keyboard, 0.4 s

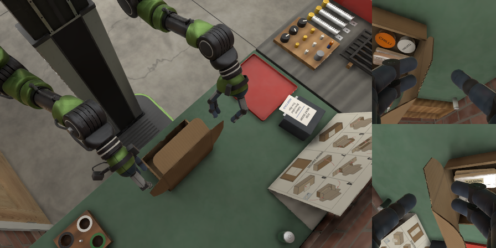R -147 749 151, 33 93 -19, -51 34 79, 40, tips 0 -29 145, 12 28 147, -12 28 147. L 94 775 350, -12 90 -42, 89 -9 -45, 39, tips 0 29 145, 12 -27 147, -12 -28 146. Base. Camera 989, -4 92 38, 100 4 0

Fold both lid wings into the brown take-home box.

R> d5 f19 s27 i14 e2 l4
